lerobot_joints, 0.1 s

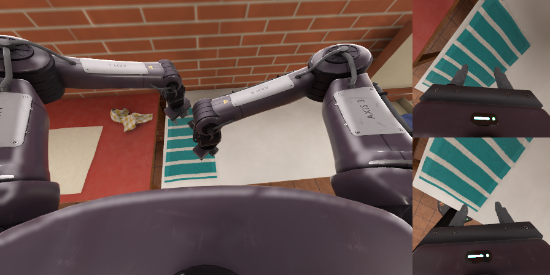R joints 92 14 -111 114 -72 -15 -35, 364 -15 181, 14 0 -99, 68 -73 9, 64. L joints 98 22 -119 88 -61 -2 17, 550 107 190, 19 2 -98, 64 -76 11, 61. Torso joints 838. Base. Camera 122 -2 751, 48 -2 -88, -4 -100 0
{"right_j1.pos": 91.6, "right_j2.pos": 14.4, "right_j3.pos": -110.6, "right_j4.pos": 113.8, "right_j5.pos": -71.7, "right_j6.pos": -14.9, "right_j7.pos": -35.3, "right_grip.pos": 58, "left_j1.pos": 98.5, "left_j2.pos": 21.8, "left_j3.pos": -119.3, "left_j4.pos": 87.8, "left_j5.pos": -60.8, "left_j6.pos": -1.8, "left_j7.pos": 16.8, "left_grip.pos": 56, "t1.pos": 837.8, "forward.pos": 0.0, "left.pos": 0.0, "turn_left.pos": 0.0}

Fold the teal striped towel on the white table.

{"right_j1.pos": 92.6, "right_j2.pos": 11.4, "right_j3.pos": -110.6, "right_j4.pos": 112.3, "right_j5.pos": -71.3, "right_j6.pos": -13.5, "right_j7.pos": -25.0, "right_grip.pos": 58, "left_j1.pos": 99.1, "left_j2.pos": 18.8, "left_j3.pos": -121.4, "left_j4.pos": 82.1, "left_j5.pos": -58.5, "left_j6.pos": -0.1, "left_j7.pos": 7.2, "left_grip.pos": 59, "t1.pos": 839.5, "forward.pos": 0.1, "left.pos": -0.1, "turn_left.pos": 0.0}
